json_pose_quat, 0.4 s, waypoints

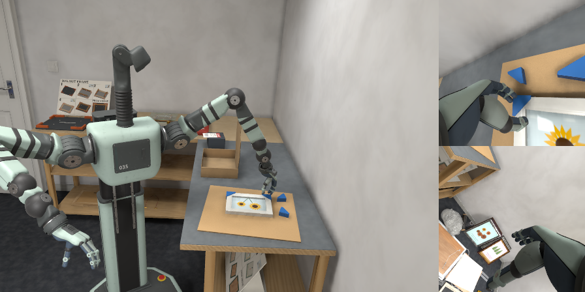R 481 -262 159, 35 -5 -94, 59 78 18, 81, tips 13 -10 103, 18 89 104, 3 90 105, -11 90 102. L 267 594 54, 6 -30 -95, 17 -94 30, 39, tips 12 -13 104, 20 -65 105, 5 -66 105, -8 -34 55. Base. Camera 1278 -325 831, -78 49 -38, 51 86 5
{"right": {"position": [0.481, -0.262, 0.159], "rotation": [0.176, 0.326, 0.928, 0.034], "gripper": 0.081, "thumb": [0.013, -0.010, 0.103], "index": [0.018, 0.089, 0.104], "middle": [0.003, 0.090, 0.105], "ring": [-0.011, 0.090, 0.102]}, "left": {"position": [0.267, 0.594, 0.054], "rotation": [0.151, 0.985, 0.087, 0.016], "gripper": 0.039, "thumb": [0.012, -0.013, 0.104], "index": [0.020, -0.065, 0.105], "middle": [0.005, -0.066, 0.105], "ring": [-0.008, -0.034, 0.055]}, "base": [0.000, 0.000, 0.000]}

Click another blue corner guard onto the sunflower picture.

{"left": {"position": [0.267, 0.588, 0.035], "rotation": [0.152, 0.984, 0.087, 0.016], "gripper": 0.040, "index": [0.020, -0.065, 0.106]}}
